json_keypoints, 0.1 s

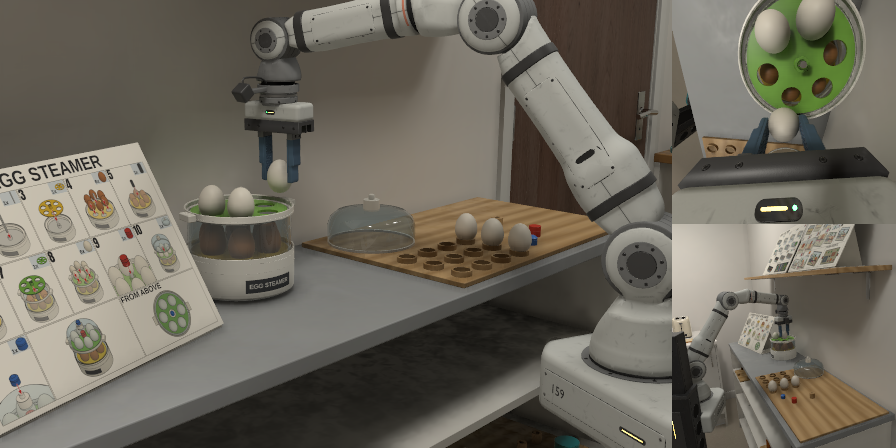R 435 -476 187, -1 0 -100, 54 -84 -1, 42. Base. Camera 998 974 477, -41 -88 -24, -91 42 0
{"arm": {"points": [435.8, -475.8, 307.0, 417.9, -449.6, 187.2, 451.5, -501.5, 186.8]}, "base": [0.0, 0.0, 0.000]}

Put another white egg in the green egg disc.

{"arm": {"points": [490.2, -486.4, 310.8, 472.4, -464.3, 190.8, 507.9, -509.1, 190.8]}, "base": [0.1, -0.1, 0.000]}
